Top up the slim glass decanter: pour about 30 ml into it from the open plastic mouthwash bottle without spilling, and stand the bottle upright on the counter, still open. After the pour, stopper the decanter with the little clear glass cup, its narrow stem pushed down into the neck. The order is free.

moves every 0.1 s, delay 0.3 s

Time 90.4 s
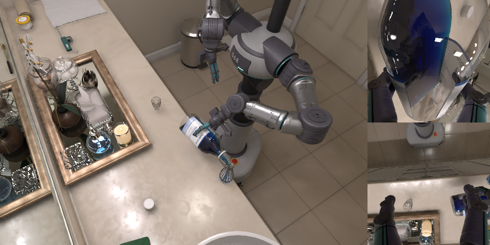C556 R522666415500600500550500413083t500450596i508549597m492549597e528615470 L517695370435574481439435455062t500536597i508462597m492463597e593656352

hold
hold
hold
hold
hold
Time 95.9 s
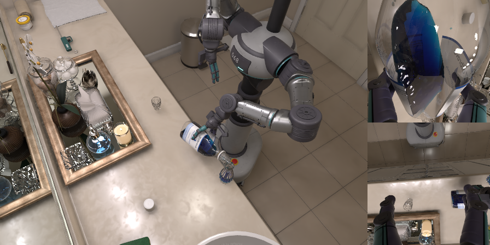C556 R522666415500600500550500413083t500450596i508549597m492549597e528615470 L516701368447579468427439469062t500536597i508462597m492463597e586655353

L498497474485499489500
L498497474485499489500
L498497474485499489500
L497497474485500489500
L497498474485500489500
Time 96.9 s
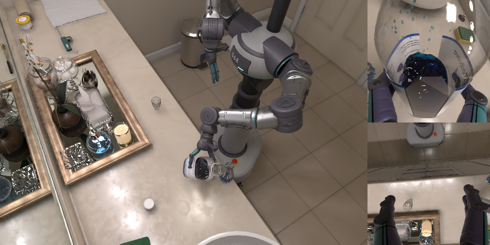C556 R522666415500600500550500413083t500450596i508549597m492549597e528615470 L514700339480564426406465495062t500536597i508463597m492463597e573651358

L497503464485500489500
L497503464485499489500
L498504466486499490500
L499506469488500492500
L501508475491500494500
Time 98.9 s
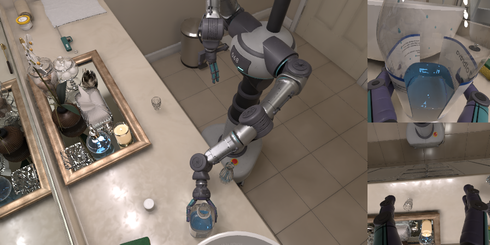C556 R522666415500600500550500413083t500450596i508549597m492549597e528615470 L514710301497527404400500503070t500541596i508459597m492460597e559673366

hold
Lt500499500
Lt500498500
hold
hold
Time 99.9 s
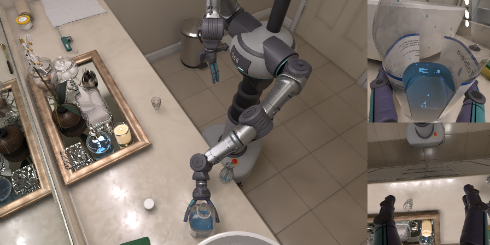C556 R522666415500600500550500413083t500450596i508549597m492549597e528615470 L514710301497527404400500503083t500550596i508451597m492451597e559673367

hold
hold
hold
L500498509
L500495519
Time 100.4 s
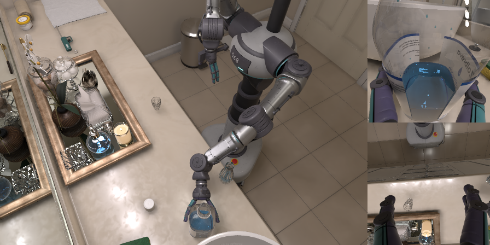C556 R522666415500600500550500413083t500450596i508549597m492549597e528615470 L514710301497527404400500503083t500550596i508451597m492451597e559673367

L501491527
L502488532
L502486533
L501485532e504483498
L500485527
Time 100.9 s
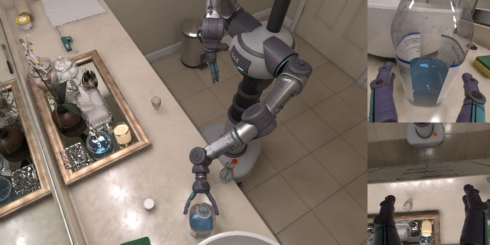C556 R522666415500600500550500413083t500450596i508549597m492549597e528615470 L514708308497528404400500503083t500550596i508451597m492451597e560667365

L501487520
L501492511
hold
hold
L500500500
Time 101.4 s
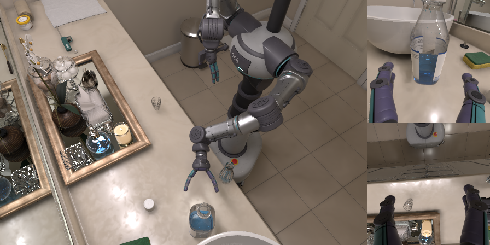C556 R522666415500600500550500413083t500450596i508549597m492549597e528615470 L515700323497527404400500503083t500550596i508451597m492451597e562658364

L500501499
L500506491
L500511482
L500515475
L500515471
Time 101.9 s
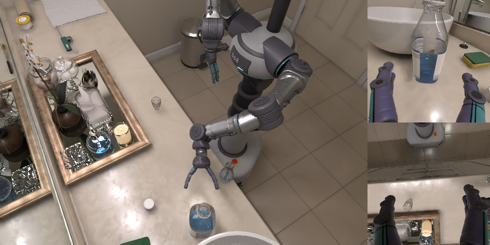C556 R522666415500600500550500413083t500450596i508549597m492549597e528615470 L515700324497527404400500503083t500550596i508451597m492451597e562657364

L499513471
L499509473
L500506478
L500504482
L500503486
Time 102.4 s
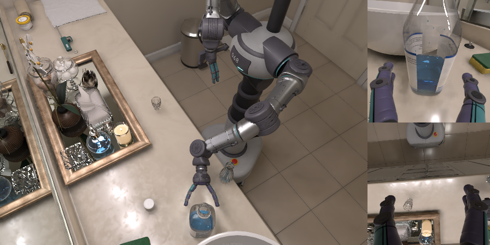C556 R522666415500600500550500413083t500450596i508549597m492549597e528615470 L514707311498527404400500503083t500550596i508451597m492451597e561665364

L500502489
hold
hold
L500499500
hold
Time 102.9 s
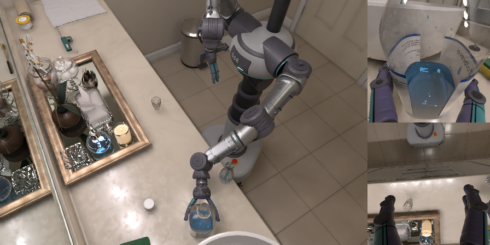C556 R522666415500600500550500413083t500450596i508549597m492549597e528615470 L514709301497528404400500503083t500550596i508451597m492451597e559672366

hold
Lt500498500i500502500m500501500
Lt500494500i500505500m500505500
hold
Lt500495500i500504499
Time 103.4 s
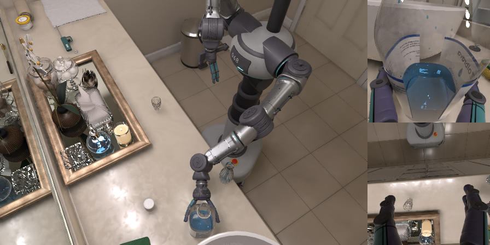C556 R522666415500600500550500413083t500450596i508549597m492549597e528615470 L514710301497528404400500503083t500550596i508451597m492451597e559673366

Lt500496500i500504499m500503499
Li500504500m500503499
Lt500502500i500505500m500504499
Li500503500m500504500
Li500501500m500506500
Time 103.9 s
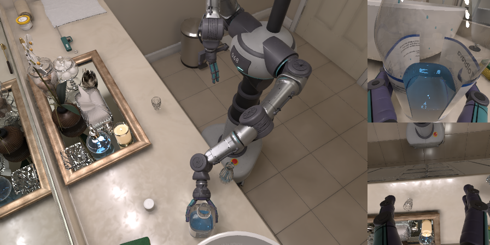C556 R522666415500600500550500413083t500450596i508549597m492549597e528615470 L514709301497528404400500503075t500543596i508457597m492457597e559673366

Lt500490501i500507501m500507501
Lt500479502i500514502m500514502
Lt500472500i500520501m500520501
L500498501i500520500m500520500
L499492505t500474499i500521499m500521499
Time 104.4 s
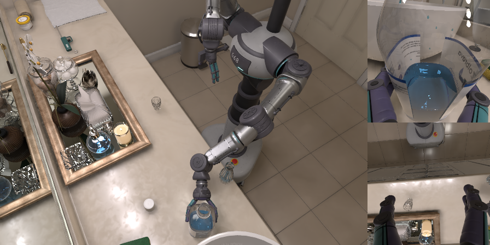C556 R522666415500600500550500413083t500450596i508549597m492549597e528615470 L514710301497527404400500503073t500545596i508460596m492461596e559673366

L497485509
L496483515502500502500m500520499
L496484521505499505500
L497487526508498508500
L498489530510498510500
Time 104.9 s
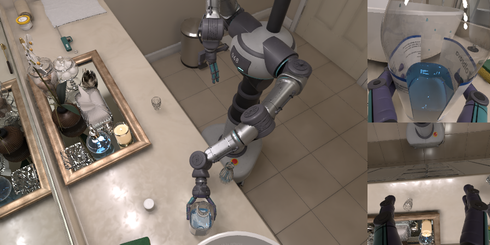C556 R522666415500600500550500413083t500450596i508549597m492549597e528615470 L514707303497528404400500503064t500539597i508464597m492464597e559669365

L499492532512498512500
L499494533513497512500
L499495532513497512500
L499496532513497513500
L499496531513497513500
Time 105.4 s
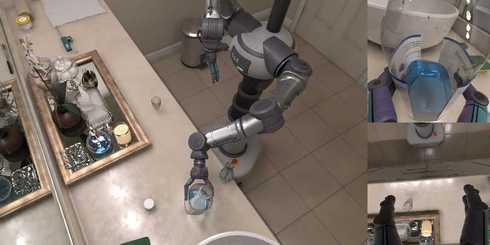C556 R522666415500600500550500413083t500450596i508549597m492549597e528615470 L512701317495541409401485499063t500538597i508464597m492464597e564658363

L499497529513498512500
L500498527513497512500
L500499526513497513500
L500499525513497513500
L499500524513497513500
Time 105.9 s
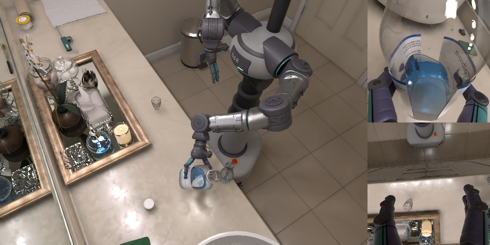C556 R522666415500600500550500413083t500450596i508549597m492549597e528615470 L511700333487560421408464488063t500538597i508464597m492464597e568653361

L499501523513497512500
L500501523513498512500
L500500523513498513500
L500500522512497513500
L500501521511497511500
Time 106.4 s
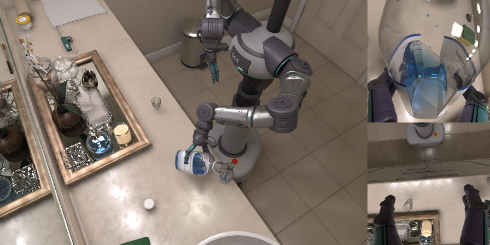C556 R522666415500600500550500413083t500450596i508549597m492549597e528615470 L511700347476573436419448472063t500538597i508464597m492464597e572652359

L500501519511498510500
L500500516509498509500e506507496
L500500513508499508500
L501500511506499506500
L501499508504499504500
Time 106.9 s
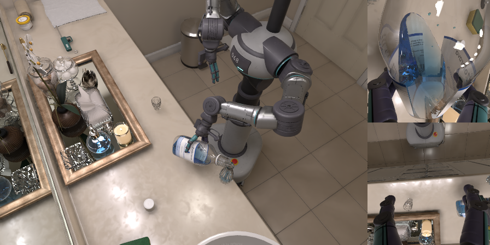C556 R522666415500600500550500413083t500450596i508549597m492549597e528615470 L510701358462579451433440456063t500538597i508464597m492464597e576654357

L500499505503499502500
L500499502501500501500
hold
hold
hold
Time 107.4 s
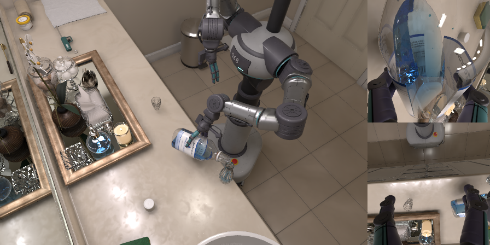C556 R522666415500600500550500413083t500450596i508549597m492549597e529615470 L510701364455579458440439448063t500538597i508464597m492464597e577656356

L500499500501500501500
L500498500501500502500
L501497501501500502500
L501496501502500503500
L500496500502499503500
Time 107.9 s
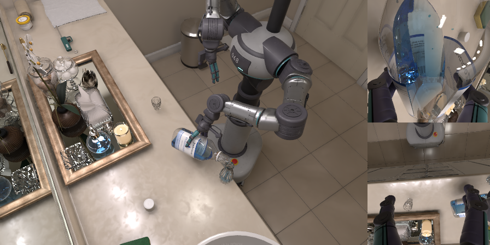C556 R522666415500600500550500413083t500450596i508549597m492549597e529615470 L510701364454579459440439448063t500538597i508464597m492464597e578656355

L500496500502499503500
L500496500502500503500
L501496500502500503500
L501496501502499503500
L501495501502499503500
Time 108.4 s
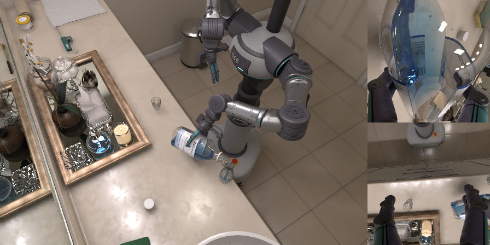C556 R522666415500600500550500413083t500450596i508549597m492549597e529615470 L510700364451578461444437446063t500538597i508464597m492464597e579656355

L500495500502500503500t500474497i500521498m500521498
L500496500502500502500
L501496500501500502500
L501496500501500502500
L501496500
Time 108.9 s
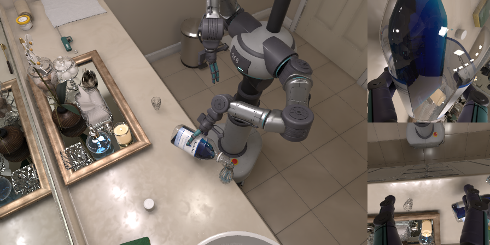C556 R522666415500600500550500413083t500450596i508549597m492549597e529615470 L510698364447577464447437443062t500538597i508464597m492464597e582656354

L500497501501499501500
L500497501501499501500
L500497500501500501500
L501497500
L501497501500500501500
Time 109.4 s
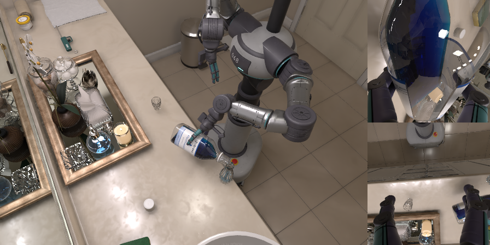C556 R522666415500600500550500413083t500450596i508549597m492549597e529615470 L510697364445576465450436442062t500537596i508464597m492464597e583656354

L500497501500500502500
L500497500
L501498500501500501500
L501498500
hold
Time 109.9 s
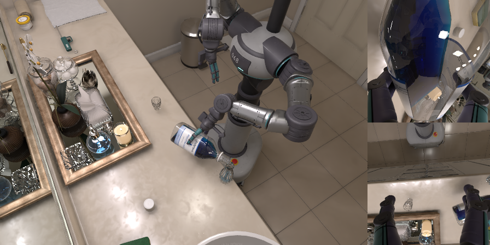C556 R522666415500600500550500413083t500450596i508549597m492549597e529615470 L510696364444575466451436441062t500537596i508464597m492464597e583656354

L500498500500499500500
L500497500
L500497501501500501500
L501498501
hold
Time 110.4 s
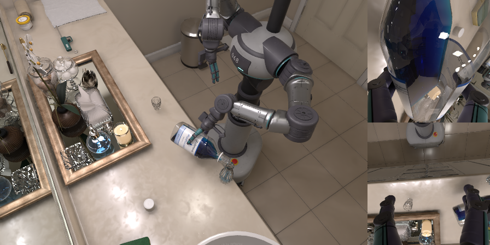C556 R522666415500600500550500413083t500450596i508549597m492549597e529615470 L510696364443575466452436440062t500537596i508464597m492464597e584656353

hold
L500499500
hold
hold
hold
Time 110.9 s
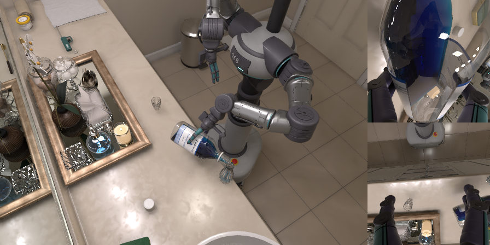C556 R522666415500600500550500413083t500450596i508549597m492549597e529615470 L510695364442575467452436440062t500537596i508464597m492464597e584656353

hold
hold
hold
hold
hold
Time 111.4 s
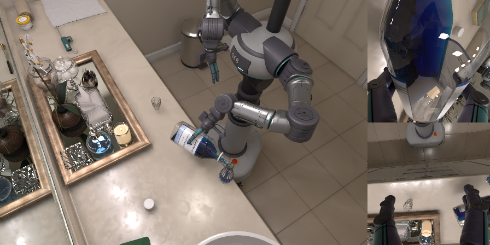C556 R522666415500600500550500413083t500450596i508549597m492549597e529615470 L510695364442575467452436440062t500537596i508464597m492464597e584656353

hold
hold
L500501500499500499500
L500503501498500498500
L500506501497501496500
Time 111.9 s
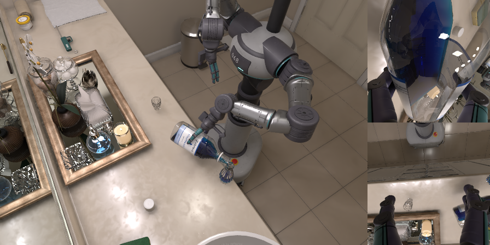C556 R522666415500600500550500413083t500450596i508549597m492549597e529615470 L510695364442575467452436440062t500537596i508464597m492464597e584656353

L500507501496501495500
L500508501496501494500
L500508500495501493500
L500506495492502490500
L500504489489502488500
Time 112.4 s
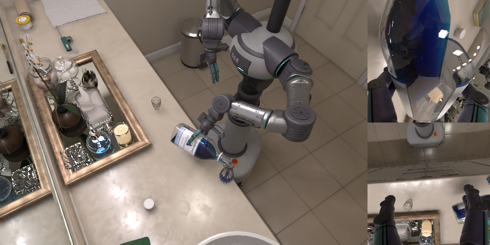C556 R522666415500600500550500413083t500450596i508549597m492549597e529615470 L510698364446576464448436443062t500537596i508464597m492464597e582656354

L501502484487502487500
L501500480487503486500
L501498478487503487500t500474496i500522498m500522498
L501497477486503487500
L500497477486503487500
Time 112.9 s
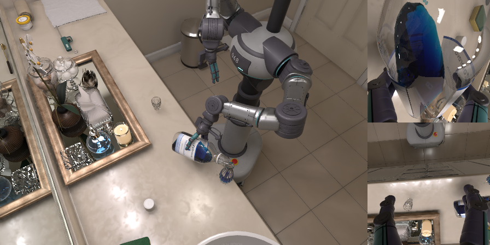C556 R522666415500600500550500413083t500450596i508549597m492549597e529615470 L510701359460578453435439455062t500537596i508464597m492464597e576655356

L500497477487503487500
L501497477487503487500
L501497477486503488500
L501498476486502488500
L501499475487503487500
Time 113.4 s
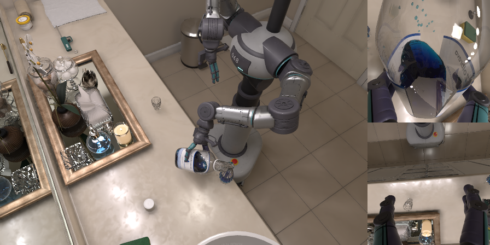C556 R522666415500600500550500413083t500450596i508549597m492549597e529615470 L511700346476573436418449473062t500537596i508464597m492464597e572653359

L501500472487503487500
L501501471486503487500
L501502469486503487500
L501502468487503488500
L501502468487503488500
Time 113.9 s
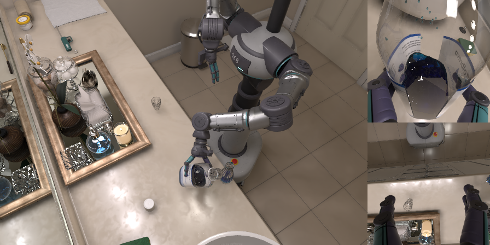C556 R522666415500600500550500413083t500450596i508549597m492549597e529615470 L511700332488559420407465489062t500537596i508464597m492464597e568653361

L501503468487503487500
L502504469487502488500
L503506472489502490500
L503508477492502493500
L503511482495501496500
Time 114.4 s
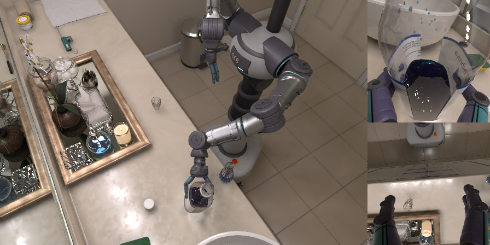C556 R522666415500600500550500413083t500450596i508549597m492549597e529615470 L512701315495540408401488500062t500537596i508464597m492464597e563659363

L503512487497501498500
L503511491499500499500
L502509494
L502507496t500480498i500517499m500517499
L502504498t500493500i500506500m500506500
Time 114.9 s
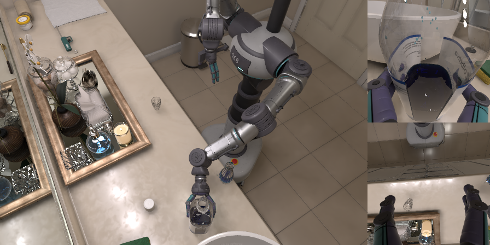C556 R522666415500600500550500413083t500450596i508549597m492549597e529615470 L513706303497527404400500503062t500537596i508464597m492464597e560669365

L501501500t500501500i500499500m500499500
hold
Li500499500m500499500
Lt500499500
Lt500501500i500498500m500498500
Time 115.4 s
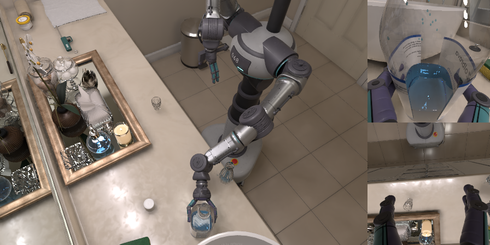C556 R522666415500600500550500413083t500450596i508549597m492549597e529615470 L514710301497527404400500503065t500539595i508463596m492463597e559673366

Lt500505500i500495500m500494500
Lt500508500i500491500m500490500
Lt500509500i500491500m500491500
Lt500506500i500494500m500495500
Lt500502500
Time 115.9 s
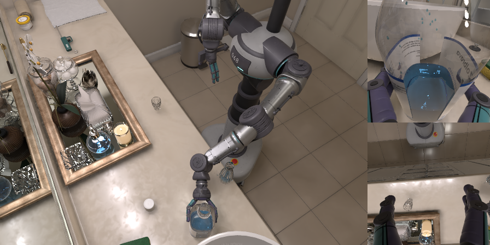C556 R522666415500600500550500413083t500450596i508549597m492549597e528615470 L514710301497527404400500503072t500542595i508459596m492459597e559673366

Li500500501
hold
hold
Li500501500
hold
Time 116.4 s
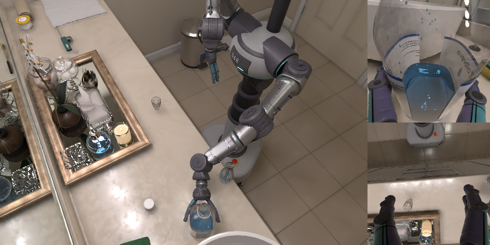C556 R522666415500600500550500413083t500450596i508549597m492549597e529615470 L514710301497527404400500503083t500550596i508450596m492450597e559673366

hold
L500496509
L500492518
L501488526500501500500
L500487531500503500500t500498501i500501500m500501500
